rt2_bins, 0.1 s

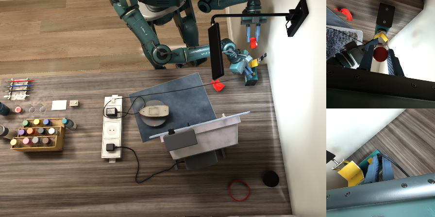R 544 188 854, 59 39 -71, 56 -83 1, 9. L 408 275 912, 73 -36 -57, 44 90 0, 30. Base. Camera 895 -374 2039, -32 8 -94, 45 89 -7

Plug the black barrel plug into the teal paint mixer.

0 128 127 128 128 128 128 255 128 128 128 128 128 128 198 128 128 128
